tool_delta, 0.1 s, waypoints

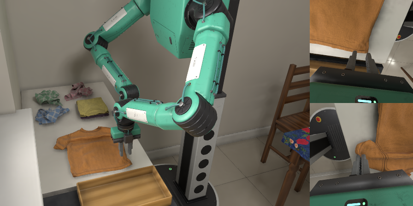R -74 831 1194, 0 100 0, -92 0 -38, 2. L -70 785 978, 1 100 1, 92 -1 38, 25. Base. Camera 1633, 3 49 87, 100 -7 0

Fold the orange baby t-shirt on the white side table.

R500500500500501499499 L502513535500500501500 B500499500
